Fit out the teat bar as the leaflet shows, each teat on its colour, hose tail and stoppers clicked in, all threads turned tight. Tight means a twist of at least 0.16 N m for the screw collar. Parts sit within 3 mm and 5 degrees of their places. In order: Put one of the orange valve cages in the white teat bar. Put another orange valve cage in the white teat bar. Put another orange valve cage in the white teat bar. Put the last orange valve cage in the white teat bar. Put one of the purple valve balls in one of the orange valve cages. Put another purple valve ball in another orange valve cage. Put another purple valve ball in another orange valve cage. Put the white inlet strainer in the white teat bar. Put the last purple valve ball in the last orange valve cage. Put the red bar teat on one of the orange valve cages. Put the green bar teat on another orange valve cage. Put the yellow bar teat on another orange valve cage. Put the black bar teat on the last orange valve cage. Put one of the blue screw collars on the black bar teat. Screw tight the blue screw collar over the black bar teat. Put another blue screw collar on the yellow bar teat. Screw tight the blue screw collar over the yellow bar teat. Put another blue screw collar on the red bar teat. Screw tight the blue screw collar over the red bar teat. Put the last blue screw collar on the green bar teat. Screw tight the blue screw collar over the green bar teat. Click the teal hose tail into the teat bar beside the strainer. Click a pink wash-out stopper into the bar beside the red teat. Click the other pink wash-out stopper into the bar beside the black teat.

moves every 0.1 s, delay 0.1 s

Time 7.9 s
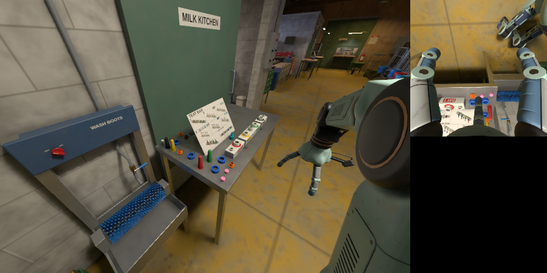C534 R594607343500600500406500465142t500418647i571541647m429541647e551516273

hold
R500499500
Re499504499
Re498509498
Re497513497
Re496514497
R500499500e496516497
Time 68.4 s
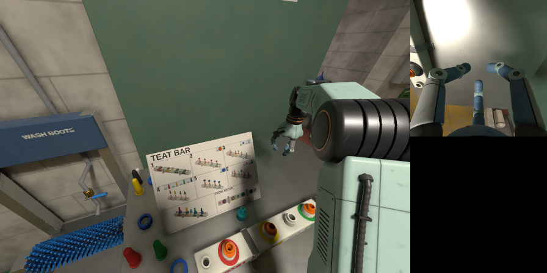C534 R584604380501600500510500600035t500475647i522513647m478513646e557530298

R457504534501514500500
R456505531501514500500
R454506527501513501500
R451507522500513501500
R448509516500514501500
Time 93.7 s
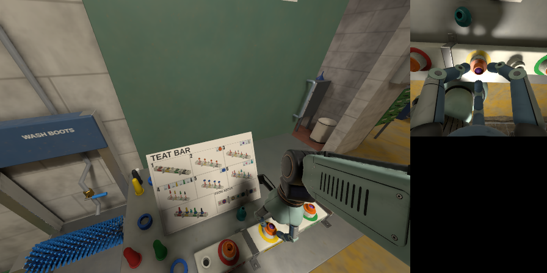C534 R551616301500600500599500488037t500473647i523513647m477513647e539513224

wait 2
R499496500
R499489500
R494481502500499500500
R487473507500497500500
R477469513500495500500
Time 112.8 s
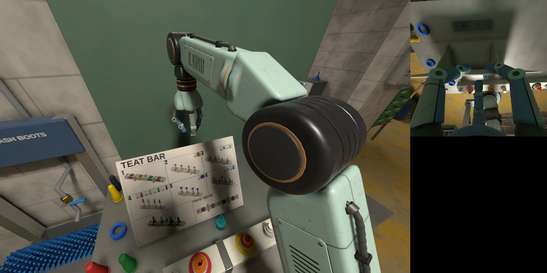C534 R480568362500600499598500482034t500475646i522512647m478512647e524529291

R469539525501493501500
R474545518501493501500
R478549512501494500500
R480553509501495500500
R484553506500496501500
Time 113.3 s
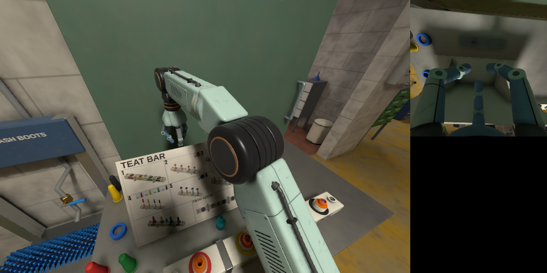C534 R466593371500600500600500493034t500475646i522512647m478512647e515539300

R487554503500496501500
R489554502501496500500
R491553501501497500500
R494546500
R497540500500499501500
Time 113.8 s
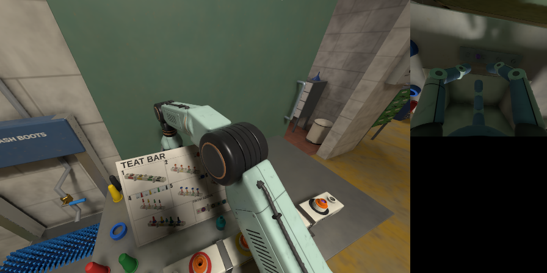C534 R460621372500600500600500499034t500475646i522512647m478512647e511544303

R498527500
R499516500
R500508500
hold
R500500500
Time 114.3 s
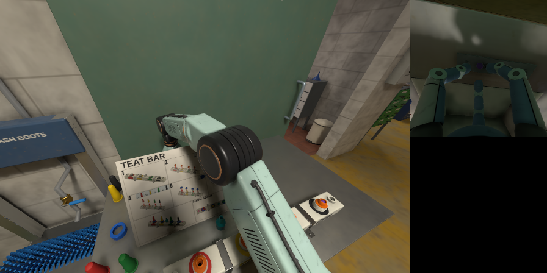C534 R460630372499600500600501500034t500475646i522512647m478512647e510546304

hold
R500501500t500504500i495497500m504498500
R501506500
R502512501t500504500i495497500m504498500
R502515501t500504500i495497500m504497500
R501515500t500504500i495497500m504497500
R500511500t500504500i495497500m504497500
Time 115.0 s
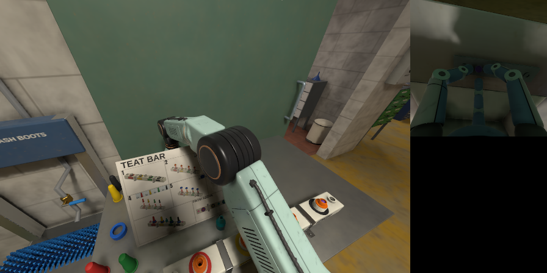C534 R460635372499600500600501500021t500481646i515509647m483509647e510547305

R500507500t500504500i495497500m505498500
R500504500t500504500i495497500m505498500
Rt500499500i498499499m501500499
Rt500503498i495497497m505497497
Rm504496497
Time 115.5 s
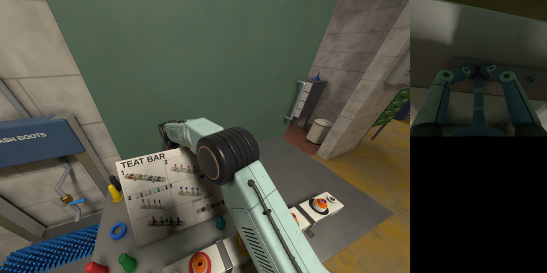C534 R460638372499600500600501500013t500483647i510506647m487508647e510548306

Rt500505498i496498498
Rt500504499
hold
hold
R502491501
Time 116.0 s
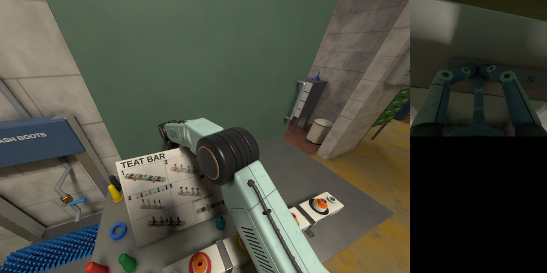C534 R460638372499600500600501500012t500484647i510506646m487507646e510548306

R507481503500499499500
R521475509i498498499m503496499
R534475514500499500500i498499499m502499499
R544478517500498500500m502500500
R538484515500498500500t500503501i498499502m502501502
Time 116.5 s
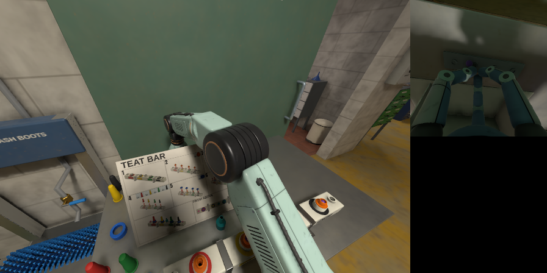C534 R471627377500600500600500501004t500488645i507504645m491504645e517543305

R520493508
Rt500503501i498499501m503499501
Rt500504500i497498500m504497500
R498500499500501500500t500493500i509505499m493504499
R491500497500503500500t500484500i515509499m486508499
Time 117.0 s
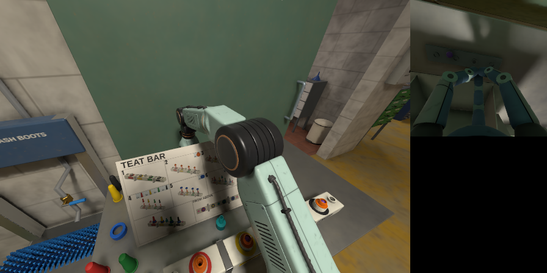C534 R478624380500600500600500502003t500490647i507504647m492504647e519542305

R482501495500507500500
R473504492500510500500
R469506491500512500500
R471509491500512500500i502501500
R477511493500510500500
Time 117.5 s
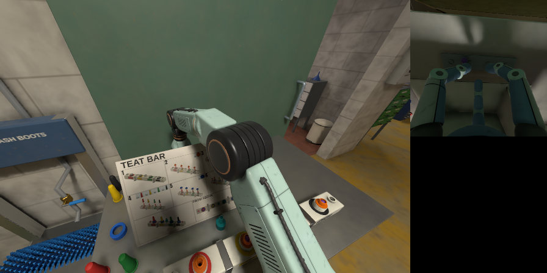C534 R466626376500600500599500486033t500475647i521512647m479512646e513545305

R486511496500507500500
R494509498500504500500
hold
hold
R500500500
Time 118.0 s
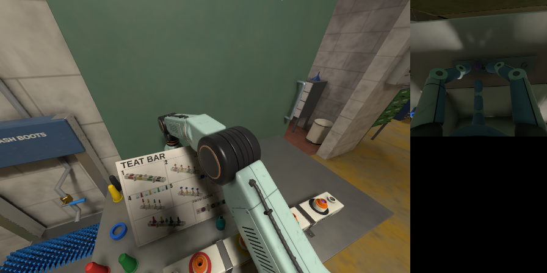C534 R461630374500600500597500477034t500475647i522513647m478512646e511547305

hold
R499502500t500506500i496497500m504498500
R499508499
R499513499t500506500i496497500m504498500
R499515499t500506500i495498500m504498500
R499514500t500506500i495498500m504498500
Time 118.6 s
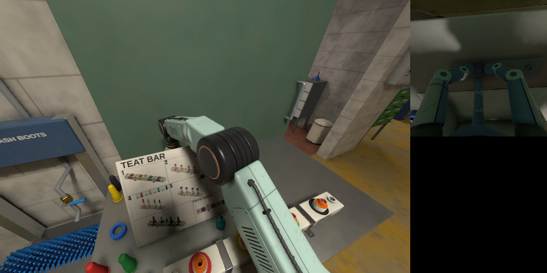C534 R461635374500600500597500477022t500483647i517509647m483510647e510549306

R500510500t500506500i495498500m504498500
R500506500t500506500i495497500m504498500
R500503500t500506500i495497500m504498500
Rt500503498i497498498m503498498
Rt500504497i495497497m504497497
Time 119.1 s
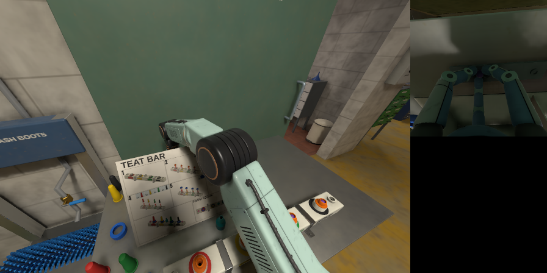C534 R460637374500600500597500477013t500488648i513508648m486508647e510549307

hold
Rm504498498
Ri496497498
hold
hold
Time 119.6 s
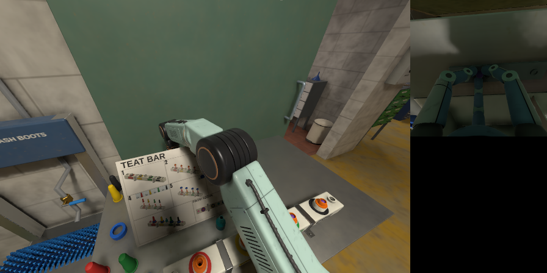C534 R461638374500600500597500477012t500488647i513507647m486508646e510549307

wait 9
R501492500
R502480500
R510468504500499500500
R520464508500498500500
R533468513500496500500
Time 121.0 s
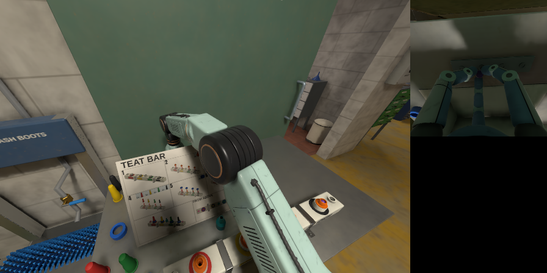C534 R467624376500600500598500479012t500488647i513507647m486508646e513545305

R544476516500494500500
R551481518500493500500
R552485516500493499500
R552488514500493499500
R553489513500493499500
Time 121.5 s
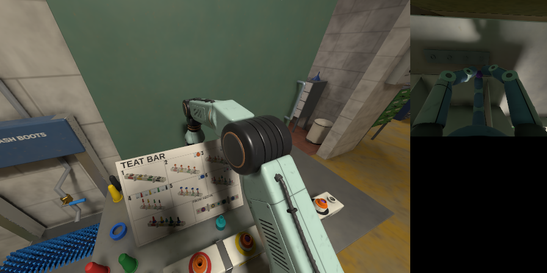C534 R491616385500600500600500491012t500488647i513507647m486508646e525539305

R555489510500493500500
R555490507500494500500t500503499i495498498
R555490502500494499500
R554490497499494499500
R552488490500495499500
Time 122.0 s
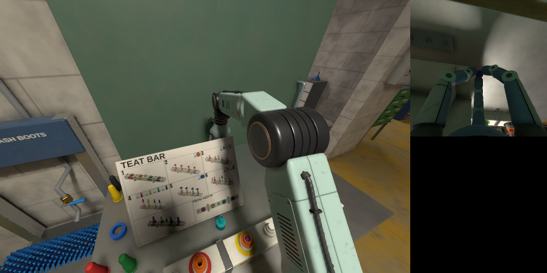C534 R521610387500600500600500503012t500488647i512508647m486508646e537534303

R551488482500495499500
R547488473500495500500
R542488467500496500500
R535488460499497499500
R527490454499498499500
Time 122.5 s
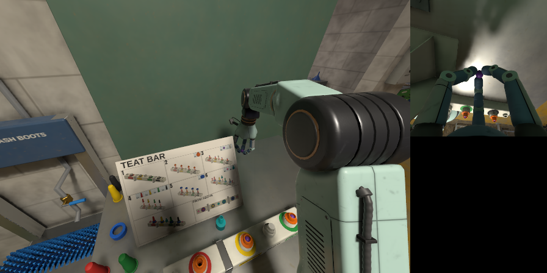C534 R545604372499600501599500511012t500488647i512508647m486508646e544522287

R517491449499498499500
R507493446499497499500
R494496447499497500500
R484499448499497500500
R476501450
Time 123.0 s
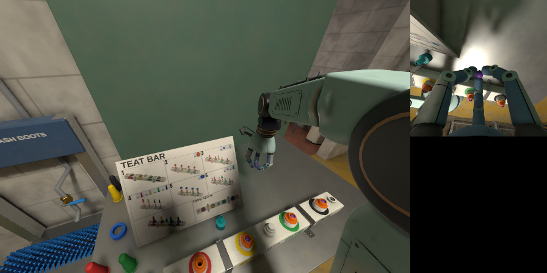C534 R546601341500600501599500517012t500488647i512508647m486508646e543513260

R470502453499498500500
R466503457499497500500
R463504458
R461505459500498500500
R461505459
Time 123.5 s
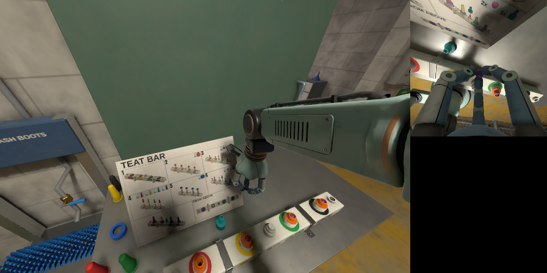C534 R529603320501600501598499520012t500488647i512508647m486508646e548511239

R461504459499499501500
R461504459
R460505458
R462505458
R463506458
